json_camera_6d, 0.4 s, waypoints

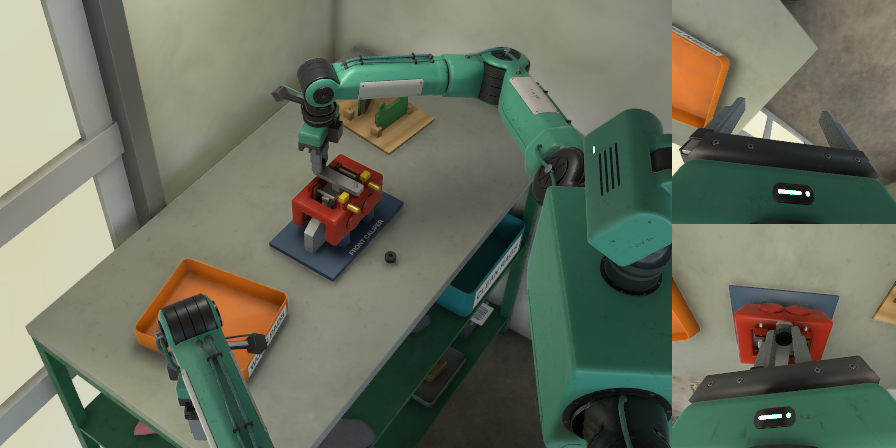R -33 -129 1785, 0 66 75, 35 -70 62, 23. L -207 280 1376, 0 67 74, -6 74 -67, 110. Base. Camera 1415, 0 -67 -74
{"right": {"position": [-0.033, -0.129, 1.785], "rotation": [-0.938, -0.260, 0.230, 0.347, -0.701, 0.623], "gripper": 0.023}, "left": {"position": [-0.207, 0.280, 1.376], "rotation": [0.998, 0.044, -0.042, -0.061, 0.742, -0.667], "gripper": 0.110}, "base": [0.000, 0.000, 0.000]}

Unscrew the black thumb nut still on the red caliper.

{"right": {"position": [-0.034, -0.129, 1.785], "rotation": [-0.999, 0.031, -0.027, -0.041, -0.746, 0.665], "gripper": 0.000}, "left": {"position": [-0.207, 0.280, 1.376], "rotation": [0.998, 0.044, -0.041, -0.061, 0.742, -0.668], "gripper": 0.110}, "base": [0.000, 0.000, 0.000]}
